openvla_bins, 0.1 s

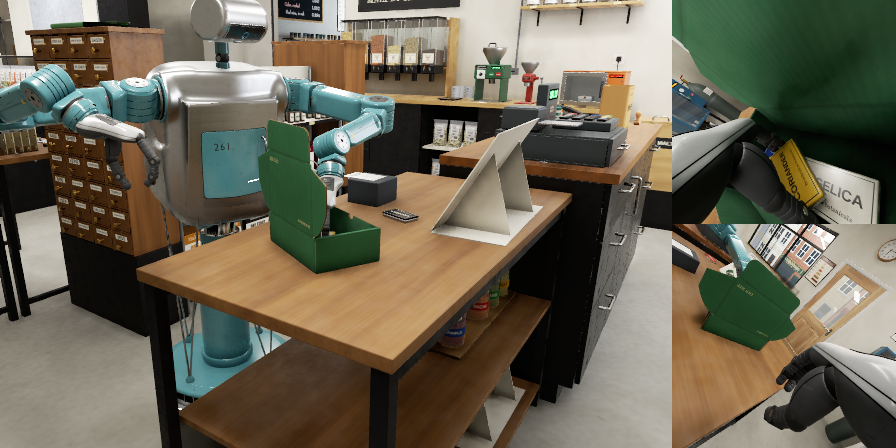R -377 -82 1002, 20 94 27, 98 -16 -15, 33, tips 15 23 125, 21 71 126, 4 71 125. L -31 28 1216, 0 96 29, 4 -29 96, 96, tips 15 11 123, 21 -101 126, 4 -105 125. Base. Camera 425, 0 -95 -30

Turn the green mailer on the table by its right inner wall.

128 128 128 128 128 128 87 128 128 128 128 128 128 128 128 128 127 112 125 129 126 127 223 128 122 128 128 133 129 128 132 128 128 128 128
